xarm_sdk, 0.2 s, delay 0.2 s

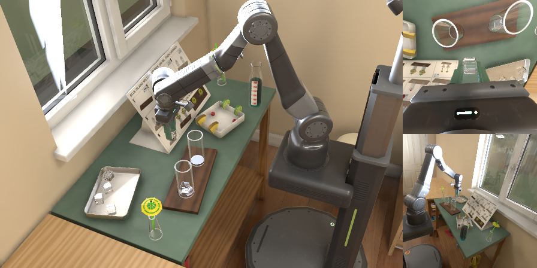R 523 178 193, 0 0 -100, -7 100 0, 30. Base. Camera -104 1158 1220, 34 -66 -67, -91 -41 -6
arm.set_servo_cartesian([522.9, 178.4, 193.4, 179.8, 0.3, -175.9])
arm.set_gripper_position(234)
base.move(0.0, 0.0, 0.0)

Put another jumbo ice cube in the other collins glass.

arm.set_servo_cartesian([462.3, 128.2, 200.0, 180.2, 0.2, -170.4])
arm.set_gripper_position(212)
base.move(0.0, 0.1, 0.0)
